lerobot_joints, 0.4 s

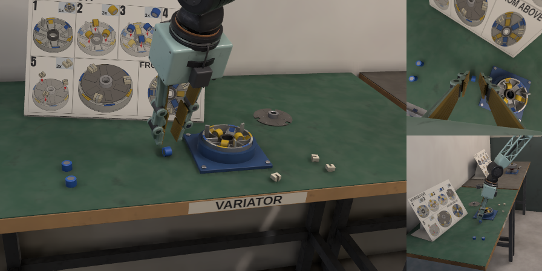R joints -28 41 96 -10 25 22, 859 413 61, 32 9 -94, 26 -97 0, 32. Torso joints 22. Camera -11 604 529, 84 -26 -47, -25 -96 7
{"j1.pos": -28.0, "j2.pos": 41.0, "j3.pos": 95.7, "j4.pos": -10.2, "j5.pos": 24.6, "j6.pos": 21.6, "grip.pos": 18, "t1.pos": 22.1}

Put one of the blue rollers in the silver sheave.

{"j1.pos": -28.1, "j2.pos": 42.2, "j3.pos": 95.7, "j4.pos": -10.8, "j5.pos": 23.4, "j6.pos": 22.3, "grip.pos": 13, "t1.pos": 22.1}
